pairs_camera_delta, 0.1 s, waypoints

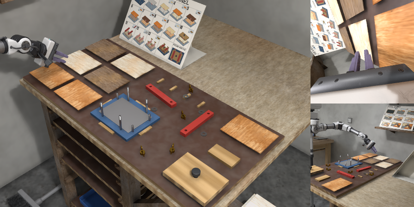R -397 -196 1631, 55 15 82, -45 88 14, 14. Base. Camera 1837, 0 -77 -63

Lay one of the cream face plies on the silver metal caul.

position x=+0 y=+2 z=+1 | base forward=+0 left=+0 turn_left=+0.0
